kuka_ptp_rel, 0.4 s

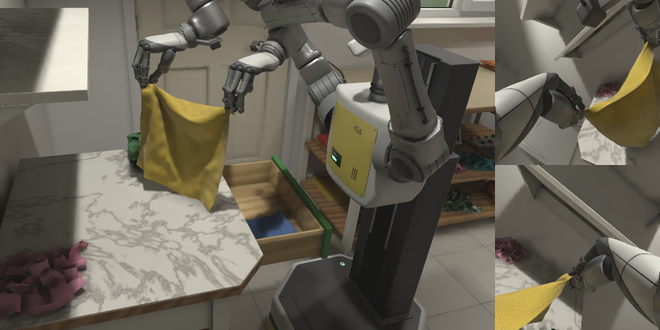R joints 142 64 -117 97 -95 45 -117, 672 -129 1099, 42 4 -91, 90 11 42, 0, tips 17 42 135, 24 54 136, 7 52 135, -11 52 132. L joints 148 41 -98 106 -89 102 -66, 485 31 1082, 36 23 -91, -76 -50 -43, 0, tips 18 -47 132, 26 -61 135, 6 -57 133, -11 -56 131. Torso joints 477. Base. Camera 779 946 1457, -30 -82 -49, -95 32 5

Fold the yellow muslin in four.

R: PTP_REL {A1 -3.96, A2 0.49, A3 3.96, A4 -3.73, A5 8.02, A6 -5.67, A7 -14.39}
R: SET_thumb({thumb_x 0.1, thumb_y 0.5, thumb_z -0.9})
L: PTP_REL {A1 5.34, A2 -8.05, A3 -3.70, A4 -7.95, A5 9.48, A6 4.00, A7 4.05}
